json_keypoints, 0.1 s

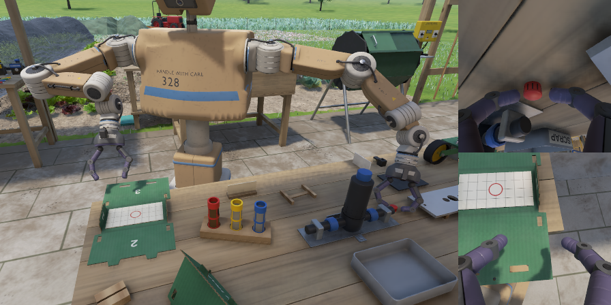R 368 -189 74, 54 18 -82, 31 -95 0, 70, tips 0 -44 145, 0 43 145. L 284 713 4, 42 -12 -90, 27 96 0, 33, tips 0 25 130, 0 -25 130. Base. Camera 1040 313 553, -87 -15 -46, -17 99 1
{"right": {"points": [302.8, -209.7, 173.1, 353.5, -146.0, 74.2, 381.6, -231.4, 74.4], "thumb": [0.0, -43.6, 144.6], "index": [0.0, 42.9, 145.3]}, "left": {"points": [233.2, 727.0, 111.8, 290.9, 738.3, 3.9, 276.5, 687.2, 3.9], "thumb": [0.0, 25.0, 129.9], "index": [0.0, -24.7, 130.5]}, "base": [0.0, 0.0, 0.000]}

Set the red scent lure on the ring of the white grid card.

{"right": {"points": [302.5, -210.2, 173.1, 353.2, -146.3, 74.3, 381.3, -231.8, 74.4], "thumb": [0.0, -44.1, 144.6], "index": [0.0, 43.5, 145.3]}, "left": {"points": [232.7, 726.7, 110.2, 290.3, 737.7, 2.3, 276.2, 687.6, 2.2], "thumb": [0.0, 26.0, 129.9], "index": [0.0, -23.7, 130.5]}, "base": [-0.1, 0.1, 0.001]}
